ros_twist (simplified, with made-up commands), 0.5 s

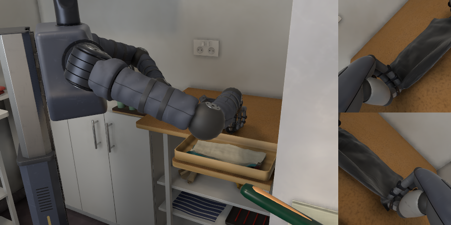R 605 -62 886, 12 15 -98, 62 76 20, 0, tips 14 40 125, 22 53 126, 4 53 127, -12 47 122, -28 49 109. L 476 89 886, 16 9 -98, -87 -46 -18, 0, tips 16 -44 123, 21 -57 125, 4 -54 125, -13 -51 121, -28 -53 109. Base. Camera -18 -1061 1421, 32 87 -37, 93 -35 -3

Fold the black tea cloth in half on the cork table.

right_twist: {linear: {x: -0.016, y: -0.014, z: 0.004}, angular: {x: 0.21, y: -0.19, z: 0.00}}
right_gripper: {position: 0.000}
right_thumb: {thumb_x: 0.000, thumb_y: 0.000, thumb_z: 0.000}
right_index: {index_x: 0.000, index_y: 0.000, index_z: 0.000}
right_middle: {middle_x: 0.000, middle_y: 0.000, middle_z: 0.000}
right_ring: {ring_x: 0.000, ring_y: 0.000, ring_z: 0.000}
right_little: {little_x: 0.000, little_y: 0.000, little_z: 0.000}
left_twist: {linear: {x: -0.014, y: -0.015, z: 0.006}, angular: {x: 0.05, y: -0.13, z: 0.01}}
left_gripper: {position: 0.000}
left_thumb: {thumb_x: 0.000, thumb_y: 0.000, thumb_z: 0.000}
left_index: {index_x: 0.000, index_y: 0.000, index_z: 0.000}
left_middle: {middle_x: 0.000, middle_y: 0.000, middle_z: 0.000}
left_ring: {ring_x: 0.000, ring_y: 0.000, ring_z: 0.000}
left_little: {little_x: 0.000, little_y: 0.000, little_z: 0.000}
cmd_vel: {linear: {x: 0.000, y: 0.000}, angular: {z: 0.000}}
